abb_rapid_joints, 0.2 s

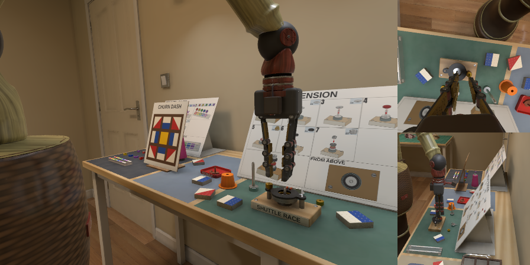R joints 10 23 34 84 0 38 136, 611 -100 90, -1 0 -100, -56 83 0, 26. Torso joints 251. Base. Camera 271 -515 251, 34 93 -13, 93 -35 -5
MoveAbsJ [9.7,23.4,34.3,84.4,-0.4,37.9,136.4], vmax, fine, tool0;
g_MoveTo 26.0;
Set_torso [250.9];
Set_base [0.0,0.0,0.0];

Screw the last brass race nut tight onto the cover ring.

MoveAbsJ [10.5,26.3,32.8,81.0,0.3,40.3,110.0], vmax, fine, tool0;
Set_base [0.2,0.1,0.0];
